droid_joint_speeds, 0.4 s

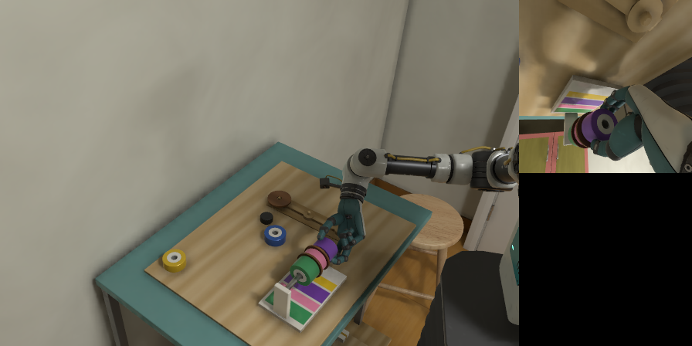R joints -5 49 104 106 -78 138, 384 -239 93, 44 90 0, -45 22 -86, 49, tips 15 14 125, 24 78 125, 6 78 125, -10 42 59, -22 41 54. Torso joints 386. Base. Camera 367 663 1021, 16 -77 -62, -98 -21 2

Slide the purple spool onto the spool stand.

[0.10, -0.21, 0.05, -0.21, -0.09, 0.14, 0.65, 0.000, -0.009, 0.000, 0.000, 0.000, 0.000, 0.000, 0.000, 0.000, 0.000, 0.000, 0.003, 0.002, -0.003, 0.002, 0.000, 0.000, 0.000, 0.000]
